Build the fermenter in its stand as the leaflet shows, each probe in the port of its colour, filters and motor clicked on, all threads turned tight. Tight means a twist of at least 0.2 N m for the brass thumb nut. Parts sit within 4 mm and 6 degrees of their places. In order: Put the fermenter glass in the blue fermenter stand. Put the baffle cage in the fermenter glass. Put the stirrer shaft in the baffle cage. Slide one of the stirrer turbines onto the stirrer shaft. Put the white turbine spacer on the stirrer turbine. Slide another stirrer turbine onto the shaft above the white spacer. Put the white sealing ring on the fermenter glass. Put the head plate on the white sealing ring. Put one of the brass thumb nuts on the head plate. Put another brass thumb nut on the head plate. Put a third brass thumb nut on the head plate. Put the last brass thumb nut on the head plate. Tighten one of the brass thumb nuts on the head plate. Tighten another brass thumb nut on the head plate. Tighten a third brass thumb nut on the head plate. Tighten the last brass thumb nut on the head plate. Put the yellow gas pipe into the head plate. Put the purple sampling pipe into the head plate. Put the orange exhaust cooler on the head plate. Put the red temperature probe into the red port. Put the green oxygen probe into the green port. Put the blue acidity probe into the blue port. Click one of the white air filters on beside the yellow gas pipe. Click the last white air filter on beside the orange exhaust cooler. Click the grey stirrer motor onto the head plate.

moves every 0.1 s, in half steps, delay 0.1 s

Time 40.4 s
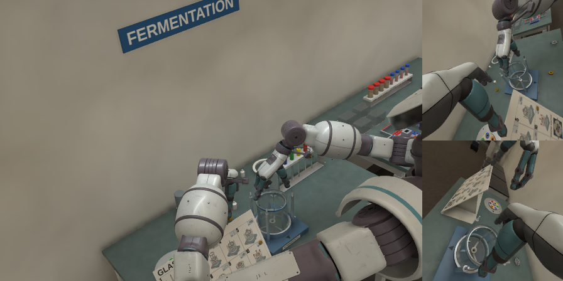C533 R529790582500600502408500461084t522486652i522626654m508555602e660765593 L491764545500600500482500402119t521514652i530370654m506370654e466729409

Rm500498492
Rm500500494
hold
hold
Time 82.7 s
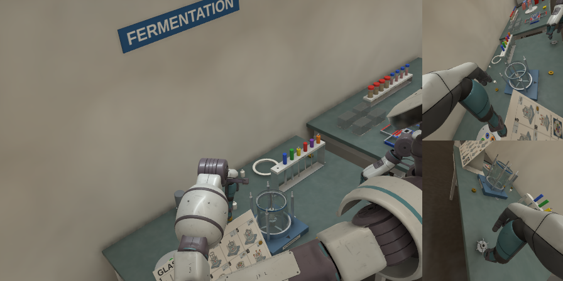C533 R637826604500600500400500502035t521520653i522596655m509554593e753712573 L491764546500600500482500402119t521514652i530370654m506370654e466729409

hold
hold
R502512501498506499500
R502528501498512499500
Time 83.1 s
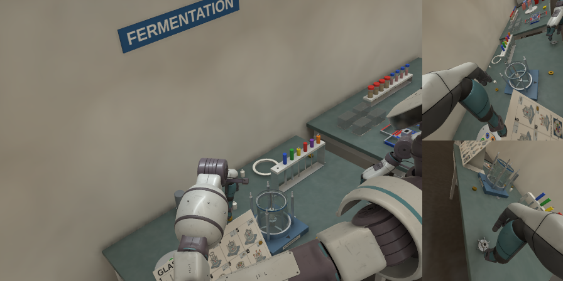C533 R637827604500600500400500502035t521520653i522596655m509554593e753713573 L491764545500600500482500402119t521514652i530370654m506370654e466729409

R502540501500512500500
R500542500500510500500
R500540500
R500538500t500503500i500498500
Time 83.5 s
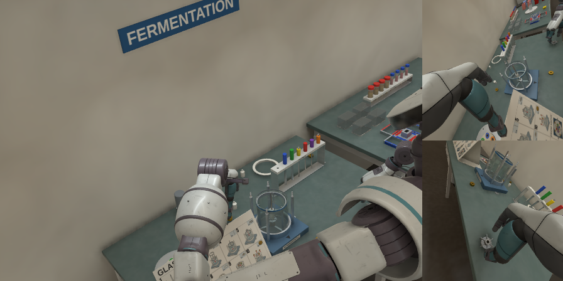C533 R637835604500600499401500510035t521520653i522596655m509554593e752719572 L491764545500600500482500402119t521514652i530370654m506370654e466729410

R502532501t500507500i500495500
R500524500t500510500i501491500
Rt500511500i501490500
R500504500t500510500i501489500
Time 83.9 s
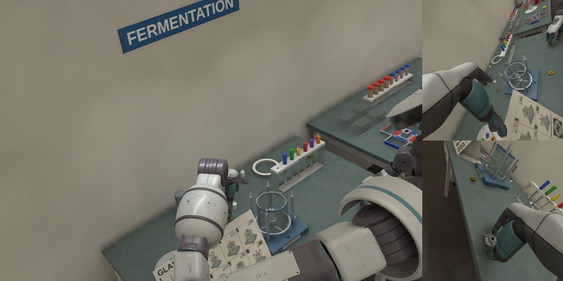C533 R637841604500600499401500510023t521528653i522589655m509554593e751724572 L491764545500600500482500402119t521514652i530370654m506370654e466729409

Rt500502500i500496500
Rt501502499i501495499m500500498
Rt500506498i501491498m500499496
Rt501508498i502490498
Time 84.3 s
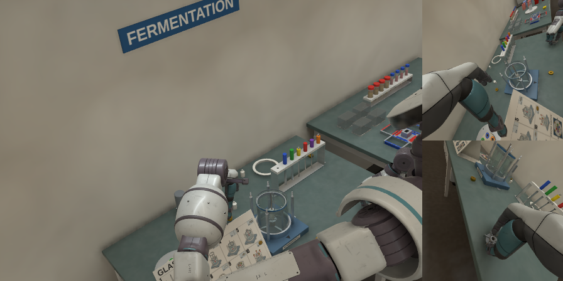C533 R637841604500600500401500510013t522534653i523582654m509554592e751724572 L491765545500600500482500402119t521514652i530370654m506370654e466729409

Rm500500496
Rt500505499m500500496
Ri500496499m500500496
Rt500505499i500495499m500500496
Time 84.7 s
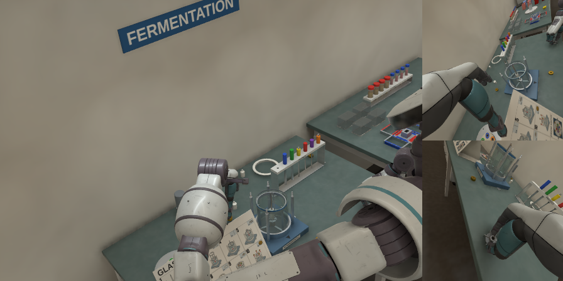C533 R637841604500600500401500510007t522538652i524576654m509554587e751724572 L491764545500600500482500402119t521514652i530370654m506370654e466729410

Rm500500496
Rt501506499m500500496
R500496500m500500497
R499480502i501495499m500501497
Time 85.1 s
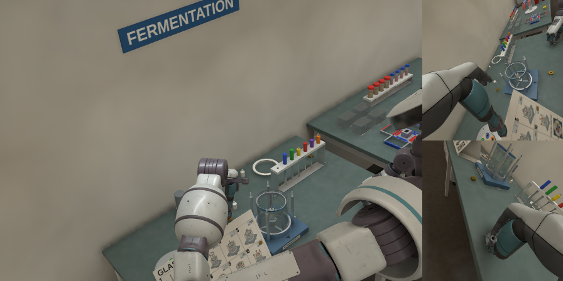C533 R637841604500600499401500510006t521538652i524576654m509554582e751723572 L491764545500600500482500402119t521514652i530370654m506370654e466729410

R494460501i501494499
R482434497
R466418492t501506499i501493498m500501499
R446412489
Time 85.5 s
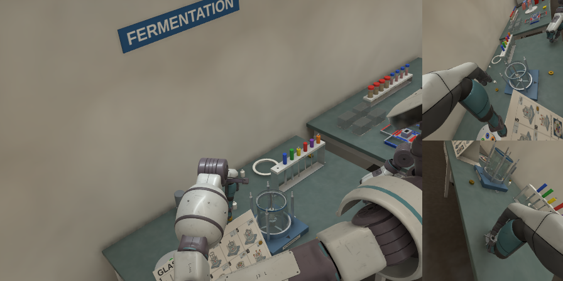C533 R635831603500600500401500511006t522539652i524576654m509555579e752717573 L491764546500600500482500402119t521514652i530370654m506370654e466729410

R428420485
R418428482500498500500
R414432484
R414434484
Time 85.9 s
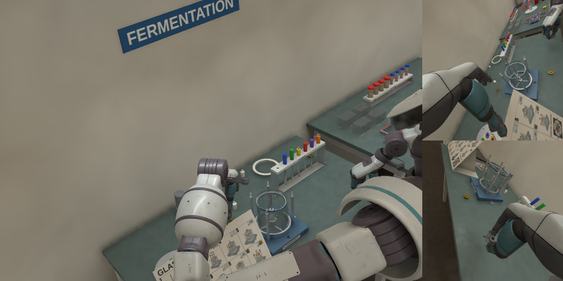C533 R620815600501600500400501510006t522538652i524575654m509555579e748724575 L491765545500600500482500402119t521514652i530370654m506370654e466729410

R412432483
R413434482500498500500
R412434480
R409438484500498500500e426566531
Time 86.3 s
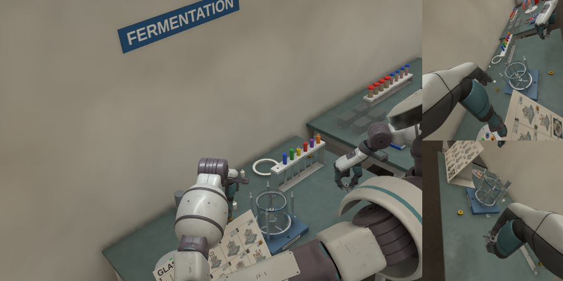C533 R602802597501600500400501509006t522538652i524575654m509555579e738738579 L491764545500600500482500402119t521514652i530370654m506370654e466729410

R406442481499498502500
R403448481
R402456480502498501500
R399460481502498501500
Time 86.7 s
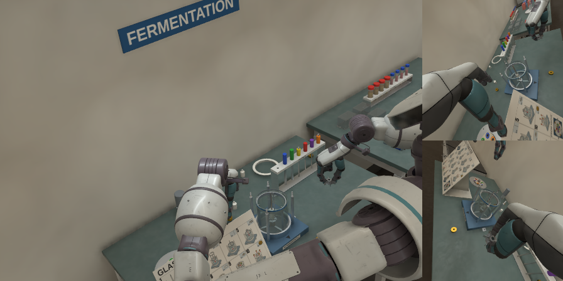C533 R583790593500600499400500508006t522538652i524575654m509555579e719751586 L491765545500600500482500402119t522514652i530370654m506370654e466729410

R397466479t501508499
R395470480500498500500
R393476479
R393480479502498501500
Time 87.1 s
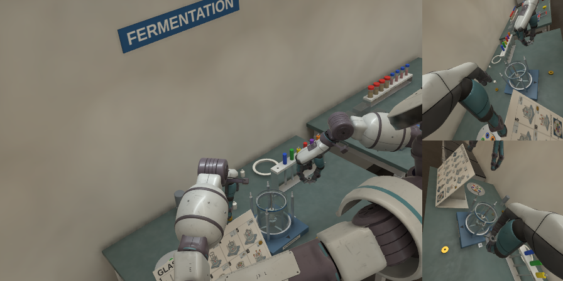C533 R562783589500600500400500506006t522539653i524576654m509555579e694760591 L491764545500600500482500402119t522514652i530370654m506370654e466728410

R393484479502498501500
R393484479
R399486481502498501500
R415500483
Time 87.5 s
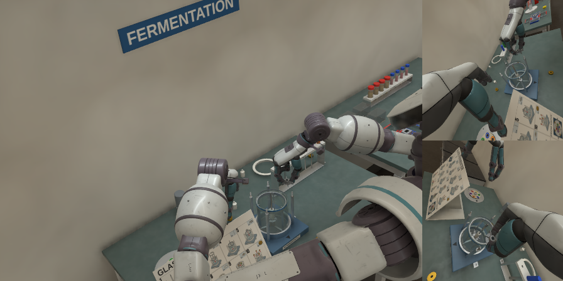C533 R540780585500600500400500505006t522539653i524576654m509555579e669764593 L491764545500600500482500402119t522514652i530370654m506370654e466728410

R436516489
R463526492
R487524497
R501516498
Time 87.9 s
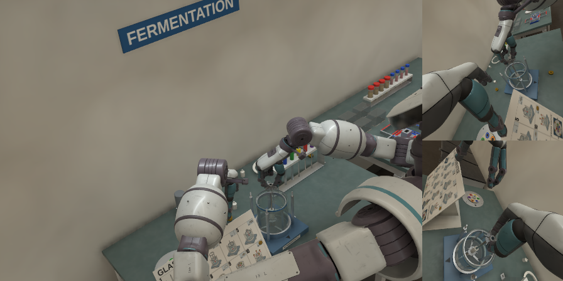C533 R528783583500600501400500504006t522539653i524576654m509555579e661767592 L491765545500600500482500402119t521514652i530370654m506370654e466728409

R503508500
hold
hold
hold
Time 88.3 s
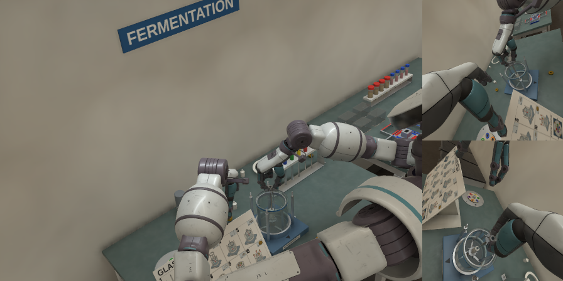C533 R528784583500600501400500504006t522539653i524576654m509555579e661767591 L491764545500600500482500402119t521514652i530370654m506370654e466728409

R500504500497500498500t502508498i501493499
R500508500495500496500
R498510499495500496500
R498512499t501509498i501491498
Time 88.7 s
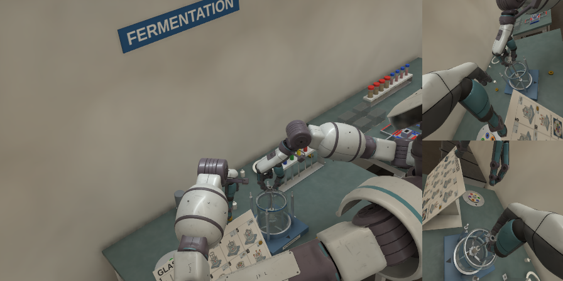C533 R528786582501600499400501504006t522540653i524576655m509555579e661767591 L491764545500600500482500402119t521514652i530370654m506370654e466728409

R500512500
R502512501
R502510501
R500510500
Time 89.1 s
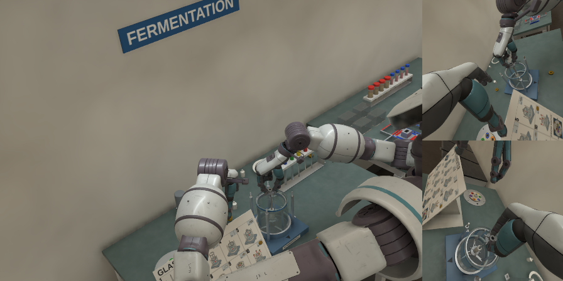C533 R528788582502600498400502504005t522540653i524576655m509555579e661768591 L491764545500600500482500402119t521514652i530370654m506370654e466728409

hold
hold
hold
R500520500
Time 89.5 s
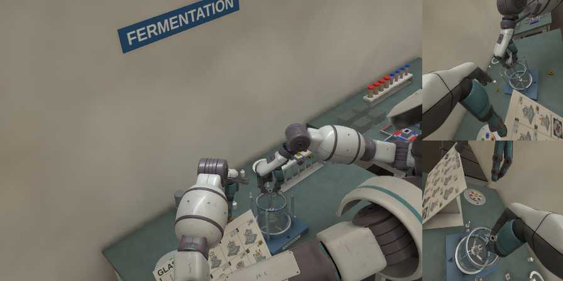C533 R528789582502600498400502504005t522540653i524576655m509555579e661768590 L491764545500600500482500402119t521514652i530370654m506370654e466728409

R500544500
R503566500501500498500
R502568501
R502560501
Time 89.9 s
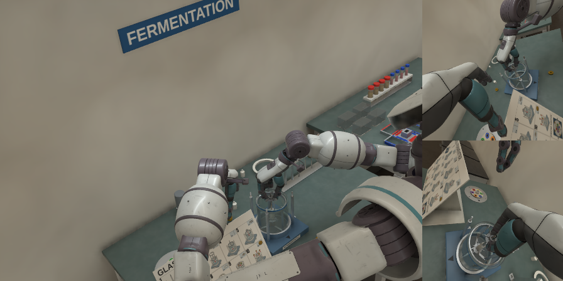C533 R528800583503600499400503504005t522540653i524576655m509555579e663772587 L491764545500600500482500402119t521514652i530370654m506370654e466729409

R501548498
R500534500502500501500
R500524500
R500514500i502490497
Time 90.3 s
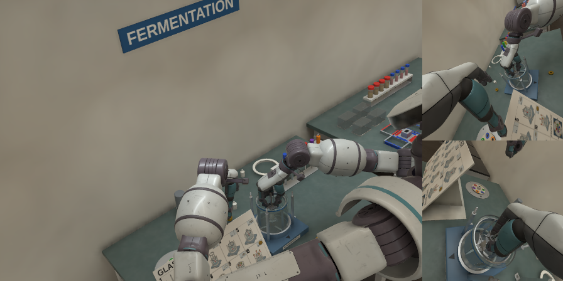C533 R528808582502600499400502504005t522540653i524576655m509555579e665775585 L491764545500600500482500402119t521514652i530370654m506370654e466728409

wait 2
Rt501507498i501493498
Rt500503499i500498499
Rt500499500i500501500
hold
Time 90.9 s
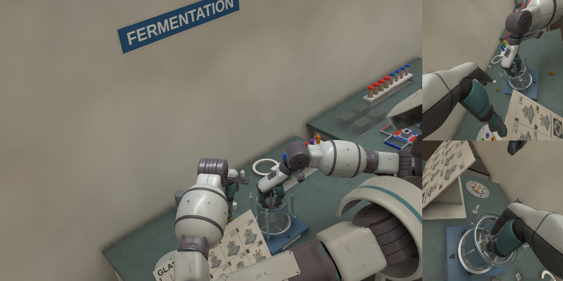C533 R528809582502600499400502504006t522539653i524577655m509555579e665775585 L491764545500600500482500402119t521514652i530370654m506370654e466728409

Rt500499500i500501500
Rt500499500
Rt500497500i499503500
Rt500494500i499506500m500499504
Rt500494500i499506500m500498508
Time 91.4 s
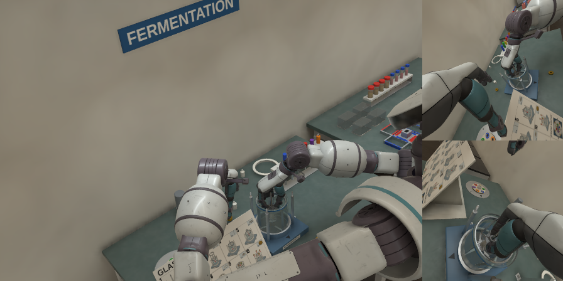C533 R528809582502600499400502504012t522535653i524580655m509555579e665775585 L491764545500600500482500402119t521514652i530370654m506370654e466728409

Rt500497500m500499510
Rt499500500i499500500m500500508
Rt500501500i500499500m499501506
hold
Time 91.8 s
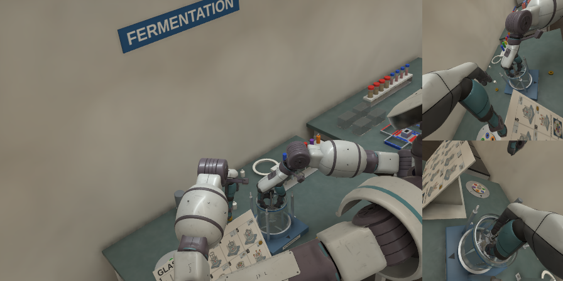C533 R528809582502600499400502504015t521533653i523583655m509554590e665775585 L491764545500600500482500402119t521514652i530370654m506370654e466728409

Rt500501500i500499500
Rm500500501
R500498500
R500484500
R500466500
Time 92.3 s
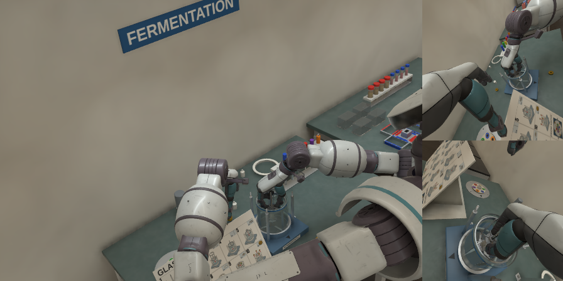C533 R528808582502600499400502504014t522534653i523583655m508554592e665775585 L491765545500600500482500402119t521514652i530370654m506370654e466729409

R500442500e491476521
R501430498
R500428500
R498440499
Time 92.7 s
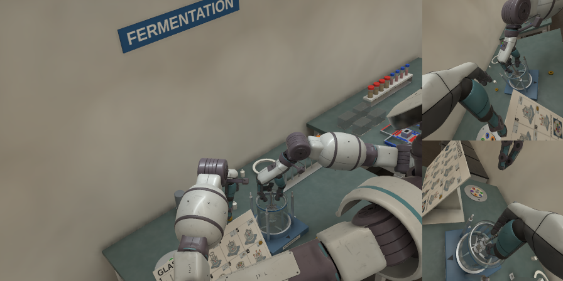C533 R528795582502600499400502504014t522534653i523583655m508554592e663770589 L491764545500600500482500402119t521514652i530370654m506370654e466729409

R500456500
R500472500
R500484500
hold
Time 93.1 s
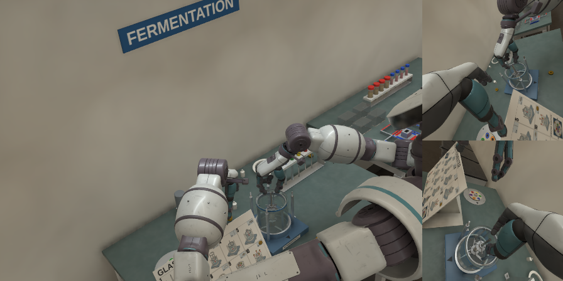C533 R528788582502600499400502504014t522534653i523583655m508554592e661768591 L491765545500600500482500402119t521514652i530370654m506370654e466729409

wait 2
Rt500499500i500502500
Rt500489502i499514502
Rt499472503i498530502
Rt500461500i499539498
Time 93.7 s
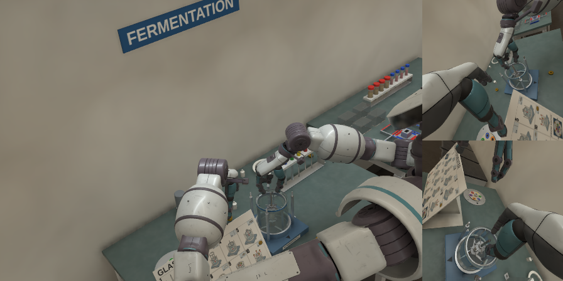C533 R528788582502600499400502504034t521521656i522599658m508554592e661768591 L491764545500600500482500402119t521514652i530370654m506370654e466729409

Rt500465496i500531495
hold
hold
hold
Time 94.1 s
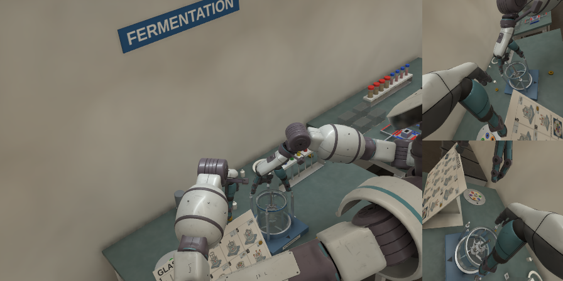C533 R528788582502600499400502504084t521487652i522629653m508554592e661768591 L491764545500600500482500402119t521514652i530370654m506370654e466729409

hold
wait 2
R500494500t500508502i500491502 L499500482
R499488502t500511502i500487502 L496500459
R499478504t500513501i499486501 L492498431
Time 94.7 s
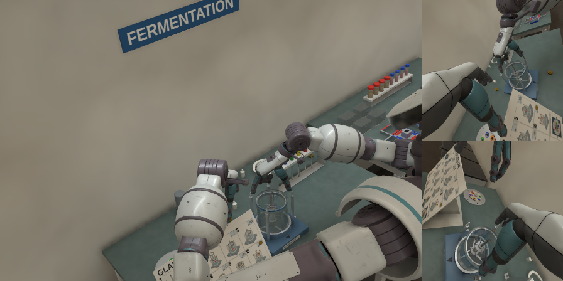C533 R528787583502600499400502504074t521493653i522621654m508554592e661767591 L491764542499600500482500402119t521514652i530370654m506370654e466727405

R499474504t500512500i500488500 L490500411
R497472513500496500500t500510500i500490500 L489498399
R493472522500490500500t500510500i500490498 L489500396
R490476536500486500500t500509498i500490492 L488500397
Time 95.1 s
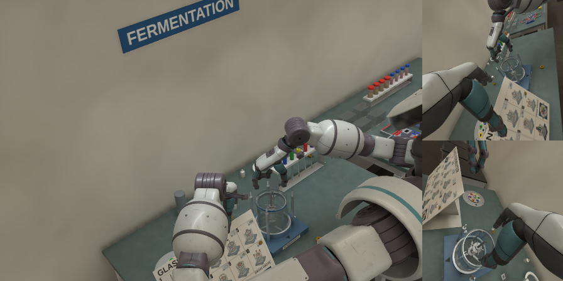C533 R527781585502600499400502501052t521507653i521606654m508554592e659764593 L489764522499600501482501402119t522514652i530370654m506370654e470717384

R490482543500484500500t501510492i502490487 L490500401
R489484547500484500500t502510485i503491484 L490500414
R489484547500482500500t503509482i503491489 L492498428498500499500
R489484547500482500500t502507488i502491495 L493500450
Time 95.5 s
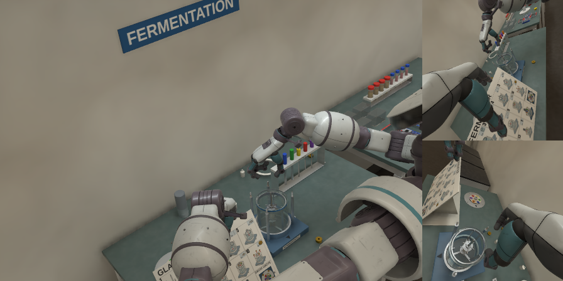C533 R525778594502600499401502489031t524521639i524592636m508554592e656760596 L487764504499600501482501402119t522514652i530370654m506370654e478701366

R489484547500482500500t500508494i501490499 L494500468
R488486549500484500500t499509499i500494500 L497502485
R486486547502484501500t500509500i501496500
R488486546502482501500t500506500i500498500 L500500500
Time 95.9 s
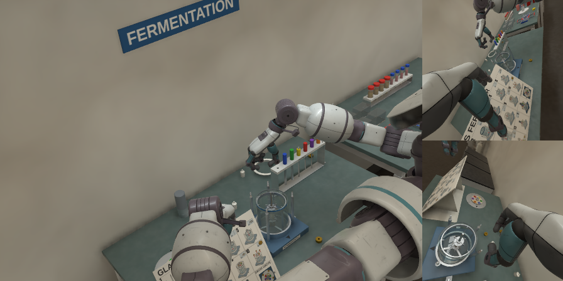C533 R523775604502600500403502477017t524531634i526583636m508554592e652756598 L486764500500600500482500402119t521514652i530370654m506370654e481696362

R489482544499482502500t500501500
R489484547499482502500t500500499
R489484547500484500500t500497499i500499499
R488484546502484501500t500501499i500497499m500500499
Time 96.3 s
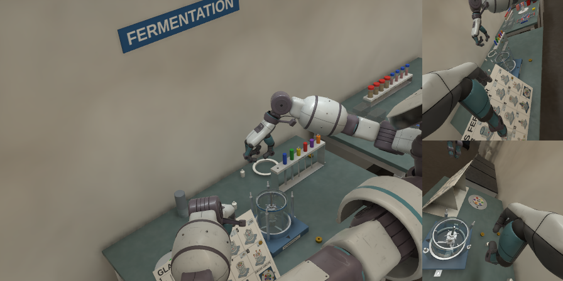C533 R521772613501600499406501465014t524533633i526581635m508554592e646751600 L486764500500600500482500402119t522514652i530370654m506370654e481697362

R488484546502482501500t500501500i500499500m500500501
R490486546500482500500t500501500m500500501
R488484546500484500500t500502500i500501500
R487486543500484500500i500501500
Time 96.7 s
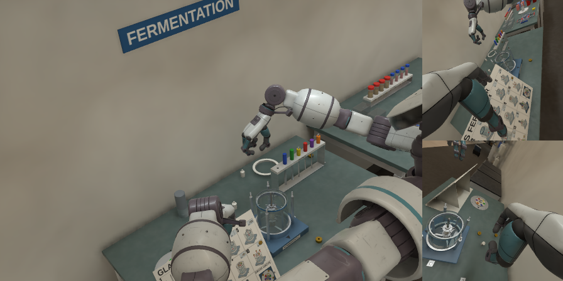C533 R518768623501600499412500453013t524534633i526580635m508554593e639746601 L486764500500600500482500402119t521514652i530370654m506370654e480697362

R490486540502484501500
R492488537502486501500
R492488534500488500500
R494492528501490498500
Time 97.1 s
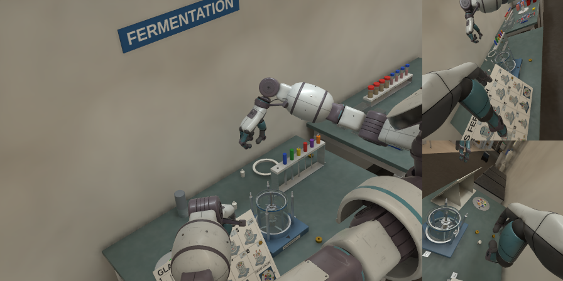C533 R516766631500600499417500445012t524535633i526581635m508554593e632740602 L486764500500600500482500402119t521514652i530370654m506370654e480697362

R493492522501490498500
R495494519500492500500
R495492516502494501500
R497496513
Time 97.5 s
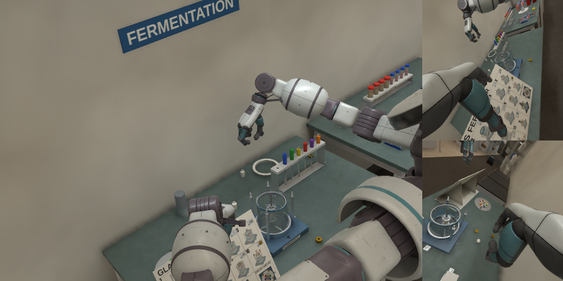C533 R515764635500600499420500440012t524535633i526581635m508554593e627736602 L486764500500600500482500402119t521514652i530370654m506370654e480697362

R498498509500498500500
hold
R499498502
hold
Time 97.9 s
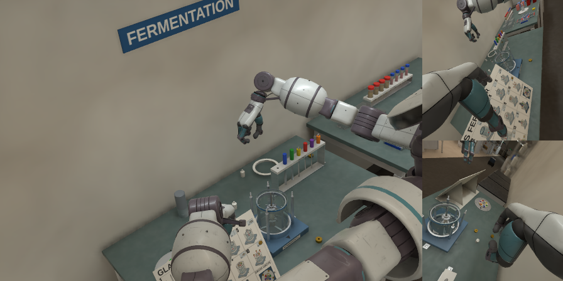C533 R515764636500600499421500439012t524535633i526581635m508554593e626735602 L486764500500600500482500402119t521514652i530370654m506370654e481697362

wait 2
B504496500
B510490500
B518482500
B524476500
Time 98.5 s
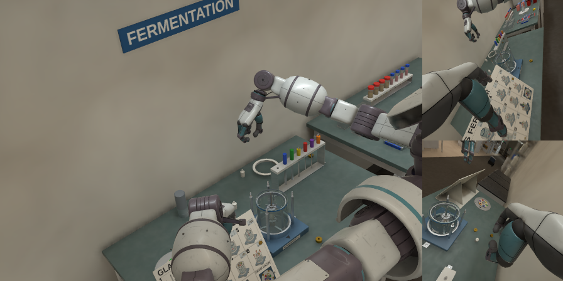C533 R515763640500600500421500439012t524535633i526581635m508554593e627735607 L486764504500600501482501402119t521514652i530370654m506370654e481697367

B530470500
B534467500
R500500503 B536465500
B535465501
